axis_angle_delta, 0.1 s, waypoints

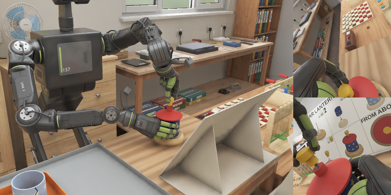R 561 157 871, 0 94 -33, 100 0 1, 77, tips 16 2 125, 22 93 125, 5 94 125, -12 92 121, -26 91 109. L 563 164 978, -2 -1 -100, 44 -90 0, 23, tips 16 -27 124, 24 -64 126, 6 -66 125, -10 -43 56, -22 -42 51. Base. Camera 1316 -549 1373, -73 58 -36, 61 79 3

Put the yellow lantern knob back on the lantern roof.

right position: 0.0 -0.1 -0.4; rotation: -0.94 0.33 0.11 1.0; gripper: 6.2; thumb: -0.4 3.0 -0.2; index: -0.1 -1.6 0.1; middle: 0.0 -0.8 -0.1; ring: 0.0 -0.4 0.0; little: 0.0 0.1 0.0
left position: 0.0 0.0 -0.4; rotation: -0.08 0.07 -0.99 0.4; gripper: 0.9; thumb: 0.1 -1.0 -0.2; index: -0.1 0.7 -0.2; middle: 0.0 0.5 -0.2; ring: 0.0 0.0 0.0; little: 0.1 0.0 0.1
base: 0.0 0.0 0.0
